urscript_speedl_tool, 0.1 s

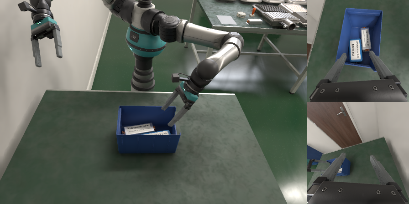R -327 408 617, 27 52 -81, -89 46 1, 80. L 94 589 551, -49 86 -13, -26 0 97, 74. Camera 737, 4 69 72, 100 -7 0

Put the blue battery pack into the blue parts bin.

speedl(in_tool([0.000, 0.000, 0.000, 0.00, 0.00, 0.00]), a=5) # right
rq_move(1) # right
speedl(in_tool([-0.005, 0.158, -0.066, 0.00, 0.00, 0.00]), a=5) # left
rq_move(7) # left
